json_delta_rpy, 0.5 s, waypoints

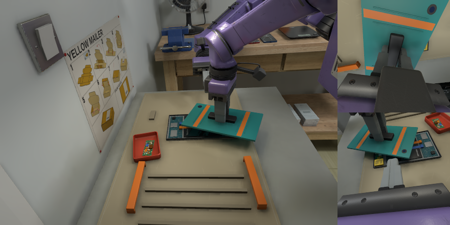R 494 -116 90, -2 89 -45, 100 2 0, 0. L 459 23 73, -1 0 -100, -38 -93 0, 25. Base. Camera 522 568 449, 14 -82 -55, -99 -10 -10

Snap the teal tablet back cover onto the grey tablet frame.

{"right": {"position": {"x": 0.0, "y": 0.1, "z": 0.1}}, "left": {"position": {"x": 62.1, "y": 2.3, "z": -17.7}, "rotation": {"roll": -0.2, "pitch": -0.4, "yaw": 23.3}, "grip": 0.00}}
